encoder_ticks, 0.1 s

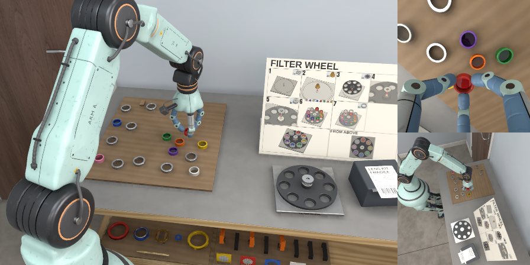R joints 25 31 96 5 47 -43, 461 -221 77, -1 1 -100, 97 25 0, 26, tips 0 -21 146, 18 11 146, -18 10 146. Torso joints 281. Base. Camera -483 -313 829, 78 5 -63, 5 -100 -2
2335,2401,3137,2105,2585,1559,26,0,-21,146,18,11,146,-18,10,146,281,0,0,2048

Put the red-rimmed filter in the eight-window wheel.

2396,2416,3115,2109,2596,1495,11,0,-14,144,9,5,142,-8,5,142,281,0,0,2048
